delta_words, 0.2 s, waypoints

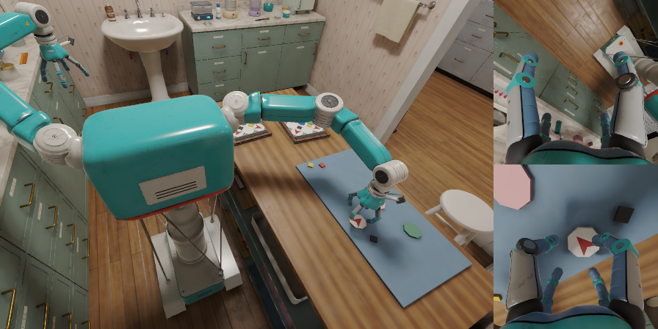R 451 711 445, 0 100 0, -83 0 -55, 66, tips 0 -40 123, 40 0 123, 0 40 123, -40 0 123. L -694 494 891, 0 100 0, 91 0 41, 126, tips 0 73 123, 73 0 123, 0 -73 123, -73 0 123. Base. Camera 768, 4 74 68, 100 -6 0

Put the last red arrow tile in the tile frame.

R right 2 down 7 near 12 cw 1 open 1t500500500i500500500m500500500r500500500 L right 0 B500500500
